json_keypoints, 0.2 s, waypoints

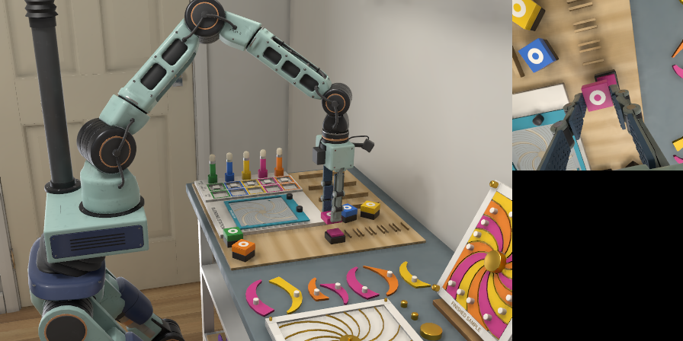R 554 -71 86, 0 1 -100, 4 -100 -1, 40. Base. Camera -2 -1375 747, 25 90 -37, 96 -27 0
{"arm": {"points": [554.3, -72.0, 205.7, 553.0, -41.4, 85.9, 555.7, -101.0, 85.5]}, "base": [0.0, 0.0, 0.000]}

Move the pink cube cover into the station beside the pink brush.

{"arm": {"points": [544.7, -13.3, 213.7, 543.5, 14.9, 93.6, 545.6, -41.7, 93.7]}}
